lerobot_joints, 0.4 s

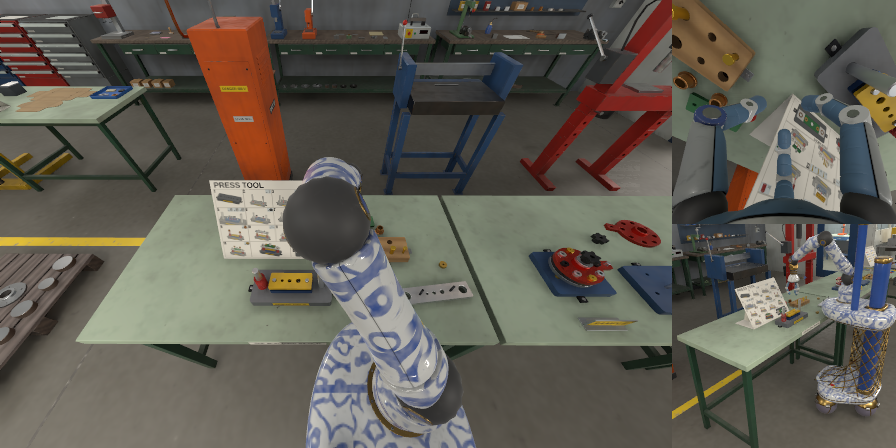R joints -62 33 -57 111 34 55 -115, 462 124 1003, 0 0 -100, -22 98 0, 46, tips 0 -31 146, 27 15 146, -27 16 146. Torso joints 584. Base. Head 0 50. Camera 17 151 1604, 65 0 -76, 0 -100 0
{"j1.pos": -61.6, "j2.pos": 33.0, "j3.pos": -57.1, "j4.pos": 110.8, "j5.pos": 34.1, "j6.pos": 55.0, "j7.pos": -114.8, "grip.pos": 33, "thumb_x.pos": 0.0, "thumb_y.pos": -31.2, "thumb_z.pos": 146.4, "index_x.pos": 27.3, "index_y.pos": 15.2, "index_z.pos": 146.2, "middle_x.pos": -26.7, "middle_y.pos": 16.0, "middle_z.pos": 146.0, "t1.pos": 583.8, "forward.pos": 0.0, "left.pos": 0.0, "turn_left.pos": 0.0, "pan.pos": 0.1, "tilt.pos": 49.8}

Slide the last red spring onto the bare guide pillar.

{"j1.pos": -47.4, "j2.pos": 47.2, "j3.pos": -53.2, "j4.pos": 93.5, "j5.pos": 41.9, "j6.pos": 61.3, "j7.pos": -107.9, "grip.pos": 33, "thumb_x.pos": 0.0, "thumb_y.pos": -31.1, "thumb_z.pos": 146.4, "index_x.pos": 26.9, "index_y.pos": 15.0, "index_z.pos": 146.1, "middle_x.pos": -26.8, "middle_y.pos": 16.0, "middle_z.pos": 146.0, "t1.pos": 583.8, "forward.pos": 0.0, "left.pos": 0.0, "turn_left.pos": 0.0, "pan.pos": 0.0, "tilt.pos": 49.8}
